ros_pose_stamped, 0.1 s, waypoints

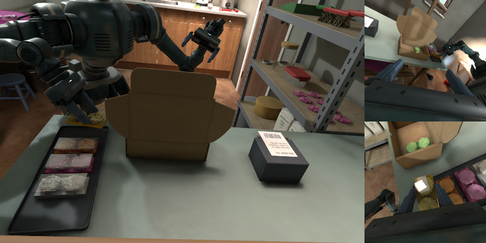R 383 -271 83, 46 35 -82, 62 -78 1, 50. L 400 187 211, 29 -91 -29, -86 -38 33, 110. Base. Camera 938 -528 463, -52 65 -55, 73 67 11
right_pose: {position: {x: 0.3829, y: -0.2706, z: 0.0832}, orientation: {x: -0.899, y: -0.315, z: -0.288, w: 0.096}}
right_gripper: {position: 0.0499}
left_pose: {position: {x: 0.3996, y: 0.1870, z: 0.2105}, orientation: {x: 0.722, y: -0.350, z: 0.413, w: 0.432}}
left_gripper: {position: 0.1100}
base: {forward: 0.0000, left: 0.0000, turn_left: 0.000}

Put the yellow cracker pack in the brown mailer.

right_pose: {position: {x: 0.3967, y: -0.2606, z: 0.0902}, orientation: {x: -0.922, y: -0.239, z: -0.295, w: 0.072}}
right_gripper: {position: 0.0488}
left_pose: {position: {x: 0.3995, y: 0.1870, z: 0.2105}, orientation: {x: 0.722, y: -0.350, z: 0.413, w: 0.431}}
base: {forward: 0.0004, left: 0.0001, turn_left: -0.001}
